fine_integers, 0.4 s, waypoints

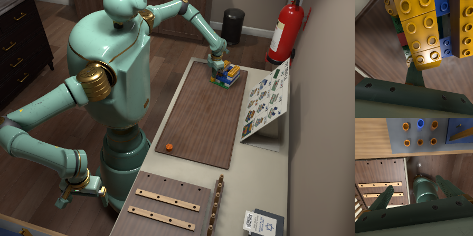R 158 -562 225, 0 0 -100, -99 -17 0, 110. L 401 458 55, 0 1 -100, 65 -76 -1, 0. Base. Camera 546 -927 1091, -18 68 -72, 96 28 2
15767,-56229,22532,-24033,20204,-51,11000,40140,45781,5489,-29347,-10927,-87,0,0,0,0

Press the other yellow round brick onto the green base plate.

15824,-56213,22571,-24033,20204,-49,11000,40140,45781,4689,-29338,-10930,-97,0,-5,-12,1
